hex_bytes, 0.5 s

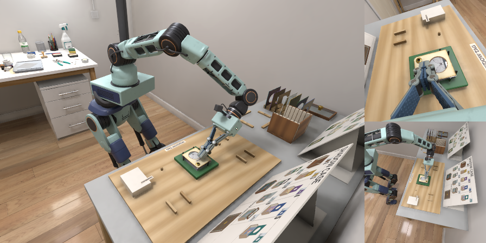R 106 518 586, -59 65 -49, -64 0 77, 0. Base. Camera 1379, 3 54 84, 100 -5 0

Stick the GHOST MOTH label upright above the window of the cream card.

8717FF7A2800800800FFF800800800
